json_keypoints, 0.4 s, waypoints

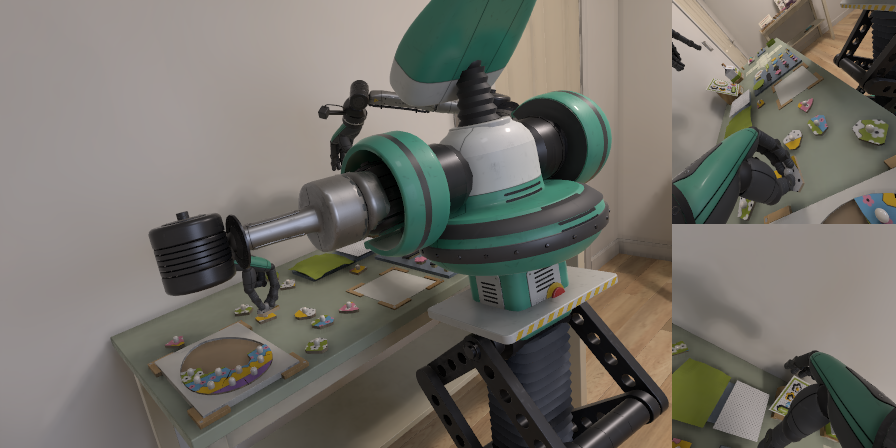R 604 -48 1122, 0 0 -100, 100 0 0, 96, tips 15 -12 123, 21 106 124, 4 106 125, -13 107 122, -28 104 102. L 382 339 921, -2 0 -100, -23 97 1, 6, tips 15 -36 124, 23 -58 125, 6 -57 125, -10 -41 61, -21 -40 55. Base. Camera -553 618 1354, 85 -44 -28, -50 -85 -17
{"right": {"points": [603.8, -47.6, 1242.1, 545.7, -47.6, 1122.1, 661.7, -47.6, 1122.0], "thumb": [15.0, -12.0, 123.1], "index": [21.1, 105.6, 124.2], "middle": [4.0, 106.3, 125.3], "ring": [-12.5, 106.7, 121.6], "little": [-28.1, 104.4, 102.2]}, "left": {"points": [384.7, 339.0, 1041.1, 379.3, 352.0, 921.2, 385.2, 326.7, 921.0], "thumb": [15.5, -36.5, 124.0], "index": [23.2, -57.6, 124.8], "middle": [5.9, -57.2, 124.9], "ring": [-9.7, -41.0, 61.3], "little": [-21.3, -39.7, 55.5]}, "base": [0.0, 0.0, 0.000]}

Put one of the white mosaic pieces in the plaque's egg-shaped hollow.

{"right": {"points": [603.7, -47.5, 1242.2, 545.6, -47.6, 1122.2, 661.6, -47.6, 1122.1]}, "left": {"points": [429.7, 379.5, 1040.7, 420.8, 385.4, 920.8, 436.9, 373.4, 920.7], "thumb": [15.4, -38.9, 123.6], "index": [22.9, -56.0, 124.3], "middle": [5.9, -56.0, 124.6], "ring": [-9.8, -41.2, 61.7], "little": [-21.1, -39.1, 56.2]}, "base": [0.0, 0.1, 0.000]}
